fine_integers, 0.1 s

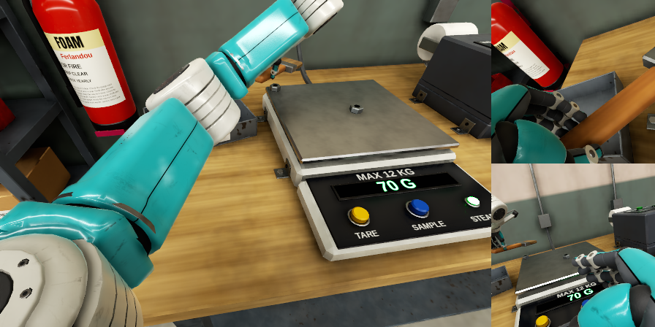R 312 -64 188, -11 94 -33, 95 19 23, 63, tips 10 -8 81, 14 69 82, 3 70 83, -8 70 80, -19 69 68. L 452 358 161, 28 15 -95, 20 -98 -10, 18, tips 9 -16 82, 14 -44 83, 3 -44 83, -7 -43 81, -19 -42 72. Head 46 42. Camera 108 60 335, 51 53 -68, 72 -70 0
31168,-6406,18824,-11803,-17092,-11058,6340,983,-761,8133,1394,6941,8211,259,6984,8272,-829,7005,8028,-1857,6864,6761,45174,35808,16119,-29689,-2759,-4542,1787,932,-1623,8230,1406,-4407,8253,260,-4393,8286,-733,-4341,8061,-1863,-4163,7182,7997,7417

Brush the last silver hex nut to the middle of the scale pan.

31169,-6390,18824,-11800,-17096,-11070,6340,982,-761,8133,1394,6941,8211,259,6984,8273,-830,7005,8029,-1857,6864,6762,44296,38686,16181,-28461,-1514,-3660,294,828,-3033,7828,1388,-3650,8043,285,-4184,8252,-795,-4146,7999,-1869,-4041,7210,7996,7422
